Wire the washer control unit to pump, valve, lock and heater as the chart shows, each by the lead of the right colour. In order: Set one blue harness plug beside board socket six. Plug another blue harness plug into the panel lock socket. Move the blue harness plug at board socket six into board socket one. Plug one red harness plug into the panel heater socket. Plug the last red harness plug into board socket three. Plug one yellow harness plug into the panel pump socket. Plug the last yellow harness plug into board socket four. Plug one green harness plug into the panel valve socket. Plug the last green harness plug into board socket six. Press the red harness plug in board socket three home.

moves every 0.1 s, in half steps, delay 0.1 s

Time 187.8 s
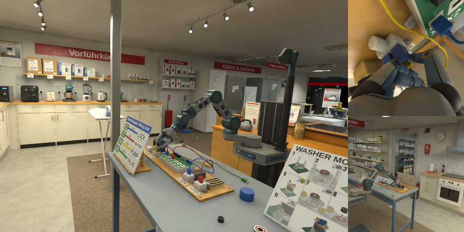C509 R477601564438571466440430461000t500528624i516500654m500484590r483500655e572515610

R497512499
R497506499
R497504499
hold
hold
Rt500501497i490500494m500494500r510500494
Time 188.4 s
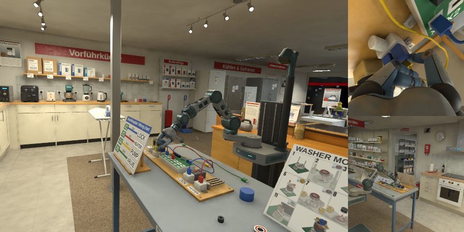C509 R477601564439571467440430461000t500527624i516500654m500484590r483500655e572515610

Ri508500499r492500499
Ri509500499r491500499
Ri509500499m500495502r491500499
Ri503500501m500495502r497500501
Rt500504495i498500503r502500503
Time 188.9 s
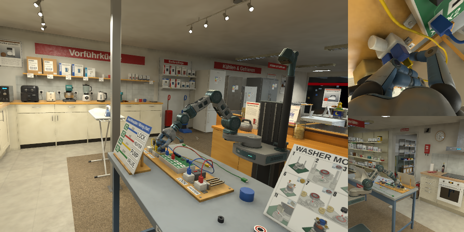C509 R477601564439572467440431461000t500525625i525500653m500483590r475500654e572515610

Rt500507491i495500502r505500502
Rt500509487i496500502
Rt500509486
Rt500505493r501500501
Rt500503496i499500501
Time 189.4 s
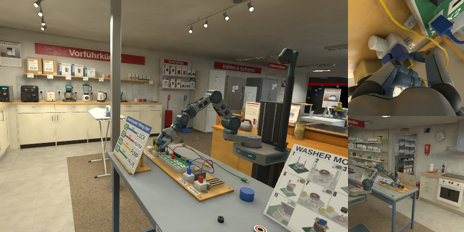C509 R477601564439572467439431461000t500526624i520500657m500483590r479500657e572515610

hold
Rt500503497r501500501
R500498500498500504500t500505494
R500486500497500506500t500507490
R500476500495500507500t500505492
R500472500493500508500t500504495
R500480500495500507500t500503496
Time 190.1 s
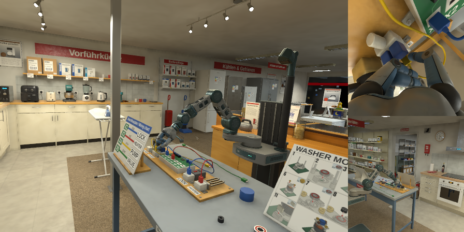C509 R477598564436569465442427463000t500526624i520500657m500483590r480500657e574513611

Rt500503496
hold
Rm500495502
hold
Rt500504496i491500500r509500500
hold
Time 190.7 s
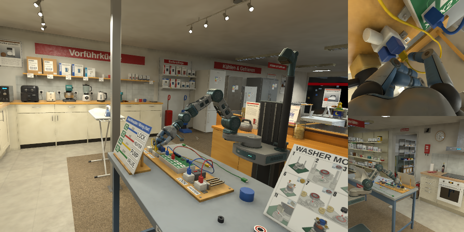C509 R477596564434566464444425464000t500525625i519500657m500482590r482500658e575513612

Ri491500500r509500500
Ri491500499r509500499
Ri491500499r510500498
Ri491500499r512500497
Ri488500497r516500494
